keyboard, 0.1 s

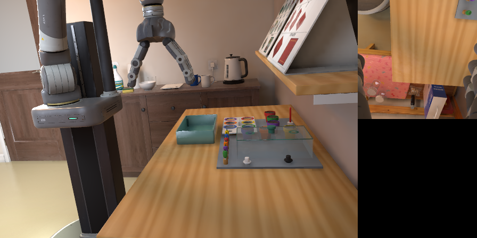R -65 101 867, 0 100 0, 99 0 -16, 152, tips 0 -92 176, 30 90 178, 0 90 178, -30 90 178. Base. Camera 422, -2 26 97, 100 9 0

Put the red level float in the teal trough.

B -1 0 0.0
